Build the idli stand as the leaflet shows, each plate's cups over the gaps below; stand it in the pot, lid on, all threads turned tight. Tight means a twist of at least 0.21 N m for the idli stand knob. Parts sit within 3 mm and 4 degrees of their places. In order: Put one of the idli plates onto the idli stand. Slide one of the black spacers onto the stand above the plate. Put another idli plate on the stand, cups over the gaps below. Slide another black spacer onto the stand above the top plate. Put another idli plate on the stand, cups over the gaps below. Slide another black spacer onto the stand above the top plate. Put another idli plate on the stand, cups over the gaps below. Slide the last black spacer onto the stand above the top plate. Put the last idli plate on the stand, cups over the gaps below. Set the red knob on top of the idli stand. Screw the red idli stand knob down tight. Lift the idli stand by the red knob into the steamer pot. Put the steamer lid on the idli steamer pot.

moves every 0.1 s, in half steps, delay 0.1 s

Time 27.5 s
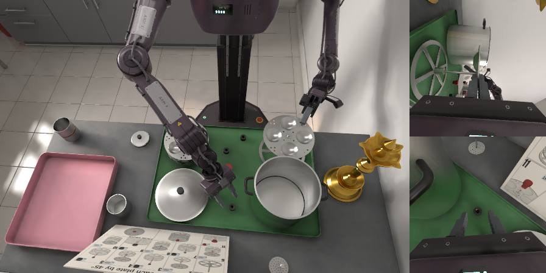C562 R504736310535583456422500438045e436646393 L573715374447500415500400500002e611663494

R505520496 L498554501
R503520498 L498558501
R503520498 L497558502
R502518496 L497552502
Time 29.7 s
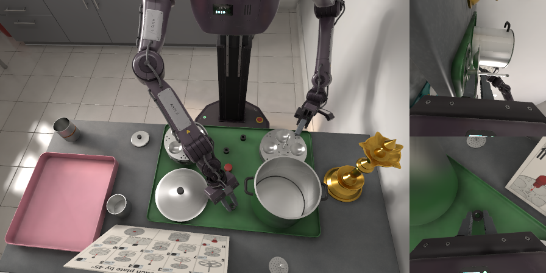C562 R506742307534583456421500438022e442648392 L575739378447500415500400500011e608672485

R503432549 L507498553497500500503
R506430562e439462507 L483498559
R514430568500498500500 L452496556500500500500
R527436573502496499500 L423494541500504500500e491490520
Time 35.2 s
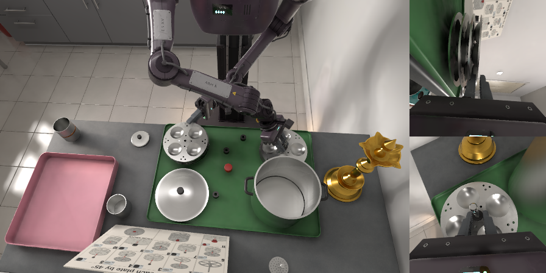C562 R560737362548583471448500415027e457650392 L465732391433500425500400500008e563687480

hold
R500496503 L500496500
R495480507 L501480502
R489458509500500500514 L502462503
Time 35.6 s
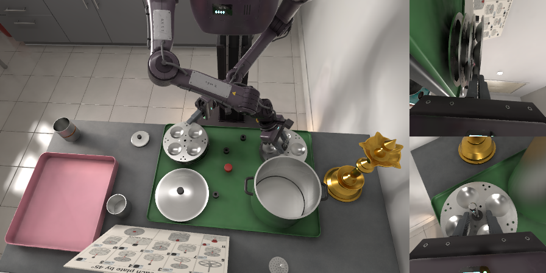C562 R559736362548583471448500415036e456650391 L465732391433500425500400500002e563686481

R487434510501502502500 L512454503e521492517
R489416512 L527454499e531492516
R501406507501504504500 L554458498
R511402504502508506500 L577462497
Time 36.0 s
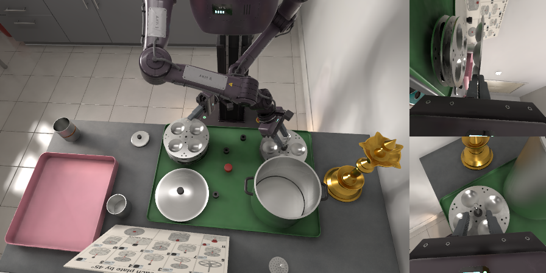C562 R557723363547583471447500415037e452644390 L468724391433501426499400500002e567685485

R517406505505508506500 L592464496
R517416505505508506500 L596464495
R512436503504506505500 L597466494
R508458501502504503500 L596466495
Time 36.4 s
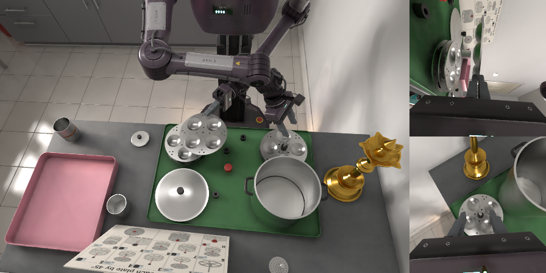C562 R560702364542586470442500419050e457634386 L490715389433501426499400500002e585678492

R503478500 L595470494
L595474491
L597478490
L598482488
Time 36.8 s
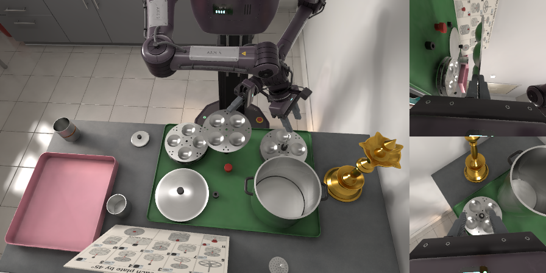C562 R561698364540587470441500420050e459633386 L512709388433501426500400500002e599670495

L600486487
L600490484
L599494483
L597498484
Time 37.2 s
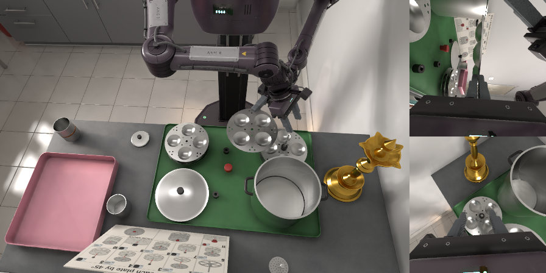C562 R561698364540587470441500420050e459633386 L534706385433500426500400500002e610662495

L596498485e535474490
L590498485
L571502487
L552508492
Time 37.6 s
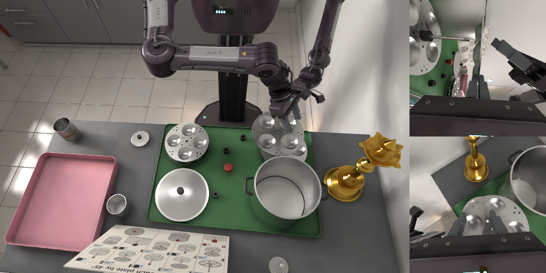C562 R561698364540587470441500420050e458633386 L553706381433500426500400500002e616657494

L527514496
L509520498
L501514502
hold
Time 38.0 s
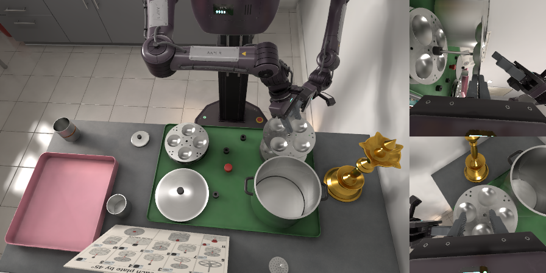C562 R561698364540587470441500420050e458633386 L561710380433500426500400500002e617658492

hold
L497498502
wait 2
L497498502
L495496504
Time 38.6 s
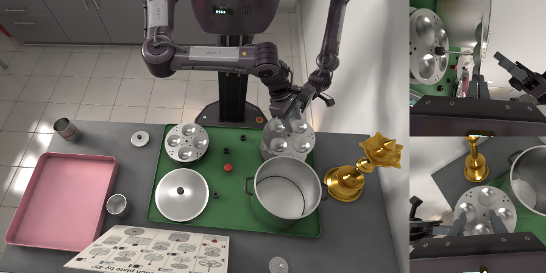C562 R561698364540587471441500420050e458633386 L561710380433500425500400500002e617658492

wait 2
L498498501
hold
L500498503
L505498506498502501500
L509498508498504501500
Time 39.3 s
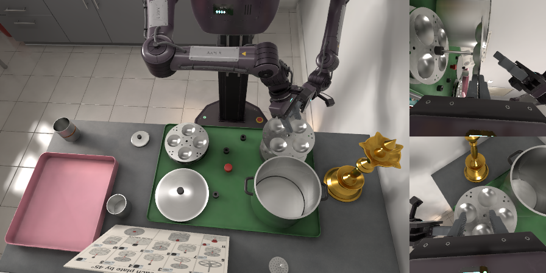C562 R561698364540587471441500420050e458633386 L561710380433500425500400500002e617658492

L508498507499506498500
L505498506
hold
L497498502498500501500
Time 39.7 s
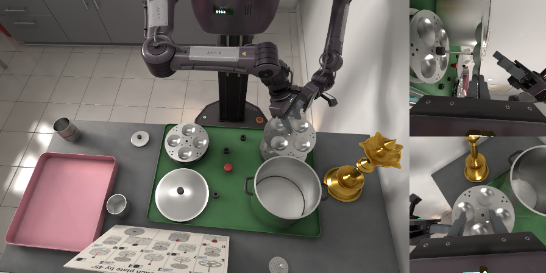C562 R561698364540587471441500420050e458633386 L563710381431500428499400500002e619657491

hold
hold
R479504493500500500495 L498502504
R459510481500496500500 L498506504
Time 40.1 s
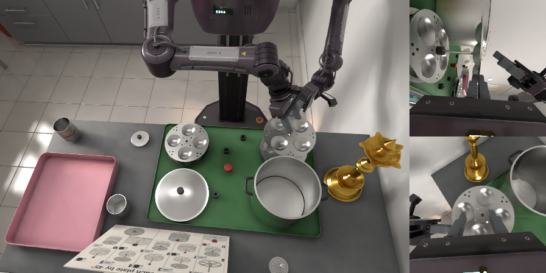C562 R561698364540587471441500419050e457633386 L562710381431500428500400500002e618657491

R438518470500494500500 L497508502
R423522461500492500500 L497510502
R415524458500492500500 L497510502
R412524457500492500500 L498508501
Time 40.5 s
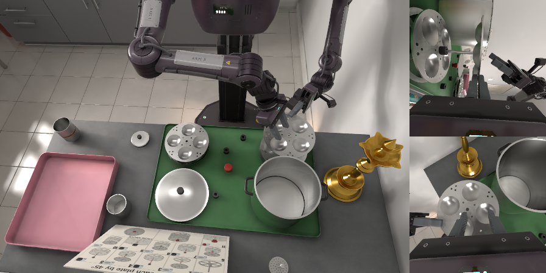C562 R549702357541587472444500417045e446634387 L562713381431500428500400500002e618658491

R412524457500490500500 L500504503
R413524455499490498500
R411526453499492498500
R410526454500492500500
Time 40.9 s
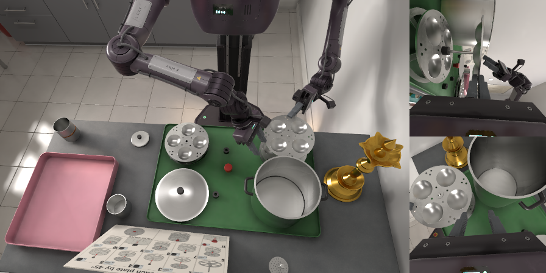C562 R530707347543587475450500413045e431634391 L562714381431500428500400500002e618658490

R411526456500490500500
R413526455500492500500
R413528455500492500500
R413528455500492500500
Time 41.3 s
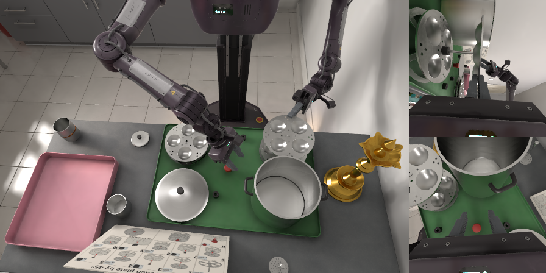C562 R508715334545587478456500410045e421634396 L562714381431500428500400500002e618658490

R415536455500492500500
R422544457500492500500
R447556466500494500500
R472564474
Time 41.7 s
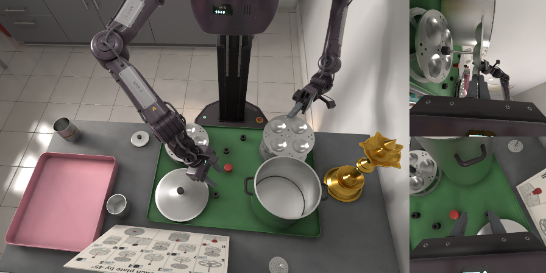C562 R492722325546587481462501408045e421635397 L562714381431500428500400500002e618658490

R490556485498498501500
R498538494
R502518499 L498498504
hold
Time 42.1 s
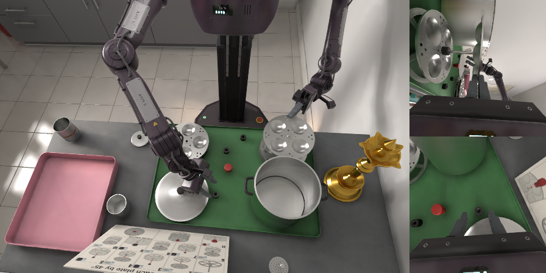C562 R489734321546587482464500407045e427640395 L562714381431500428500400500002e618658490

R497498502
hold
hold
hold
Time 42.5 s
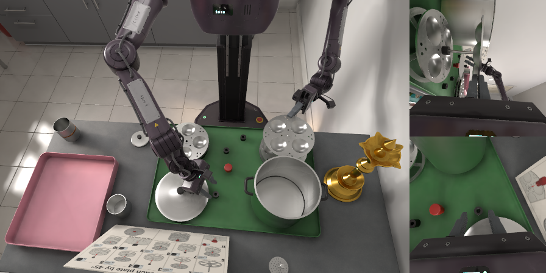C562 R488735321546587482463500407045e427641395 L562714382431500428500400500002e618658490

R503512500 L498516501
R507524499 L498536501
R509528498 L498552501
R506528498499502498500 L498556501
